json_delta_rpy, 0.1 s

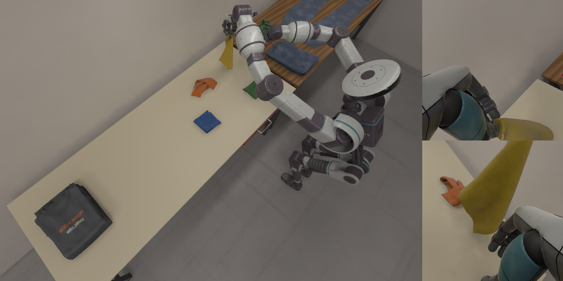R 923 -101 939, 11 9 -99, 76 63 14, 45, tips 21 26 153, 30 91 154, 6 91 154. L 1011 85 1196, 3 -1 -100, -95 31 -3, 0, tips 21 -50 151, 29 -71 154, 6 -70 153. Base. Camera 270 1105 2178, 27 -33 -90, -74 -68 2

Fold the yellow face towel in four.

{"left": {"position": {"x": 3.1, "y": 0.6, "z": 3.7}, "rotation": {"roll": 0.3, "pitch": -0.1, "yaw": 4.1}}}
